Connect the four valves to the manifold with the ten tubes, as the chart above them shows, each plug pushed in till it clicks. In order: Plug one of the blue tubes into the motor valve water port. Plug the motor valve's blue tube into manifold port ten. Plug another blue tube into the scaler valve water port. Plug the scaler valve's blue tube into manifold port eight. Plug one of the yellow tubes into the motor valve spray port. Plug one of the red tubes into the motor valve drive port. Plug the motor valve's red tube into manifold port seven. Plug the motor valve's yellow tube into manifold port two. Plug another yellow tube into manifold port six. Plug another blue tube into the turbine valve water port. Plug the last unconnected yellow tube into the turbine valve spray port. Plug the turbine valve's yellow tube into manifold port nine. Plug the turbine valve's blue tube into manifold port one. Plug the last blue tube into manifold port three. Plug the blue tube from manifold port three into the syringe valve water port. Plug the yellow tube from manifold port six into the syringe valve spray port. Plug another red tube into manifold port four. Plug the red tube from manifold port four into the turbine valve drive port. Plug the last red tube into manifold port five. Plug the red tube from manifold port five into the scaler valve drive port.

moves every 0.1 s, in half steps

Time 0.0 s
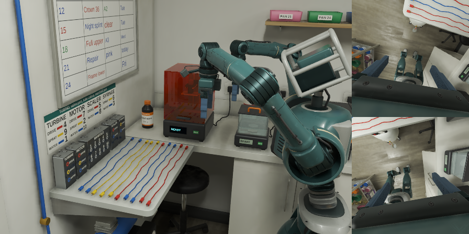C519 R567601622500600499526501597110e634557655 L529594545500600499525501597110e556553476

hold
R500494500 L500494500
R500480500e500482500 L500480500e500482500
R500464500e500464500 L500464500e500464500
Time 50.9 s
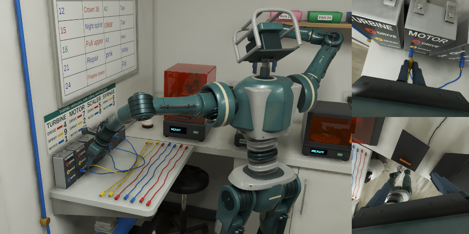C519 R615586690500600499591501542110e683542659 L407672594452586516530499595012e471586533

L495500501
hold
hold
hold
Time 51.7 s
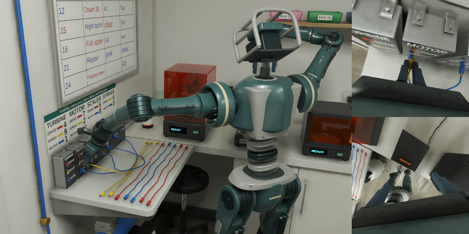C519 R615586690500600499591501542110e683542659 L401672596452586516530499595012e470588535

L481498505
L482500506
L478500505
L475500506
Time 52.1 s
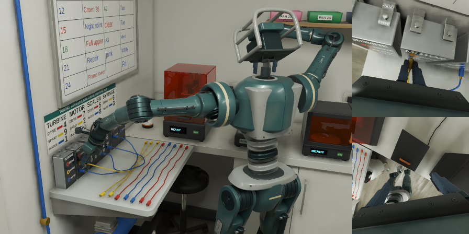C519 R615586689500600499591501542110e683542659 L400672596453587516530499595012e469590537

L475500506
hold
hold
hold
L493500500
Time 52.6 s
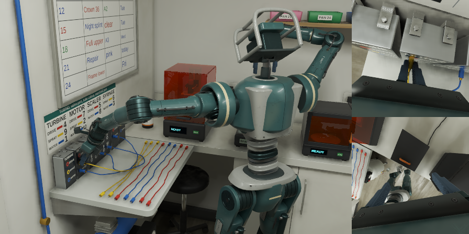C519 R615586689499600499591501542110e683542659 L399672597453587516530499595012e468590537

L501500498
L504500498
hold
hold
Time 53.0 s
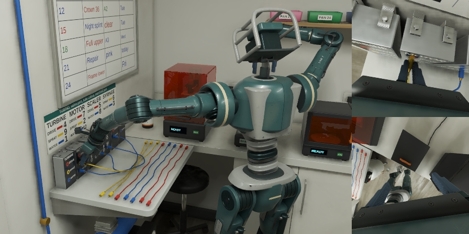C519 R614586690500600499591501542110e683542659 L399672597451586517530499595012e469589537

L504500498500498500510
hold
L501498498500500500500
L500500500
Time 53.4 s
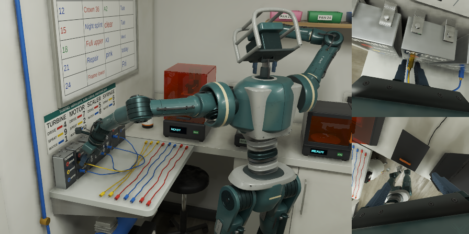C519 R615586689500600499591501542110e683542659 L399672596451586516529499596022e469589536

L503496499
L519478493500496500500
L537462485500488500500
L549466473500472500500
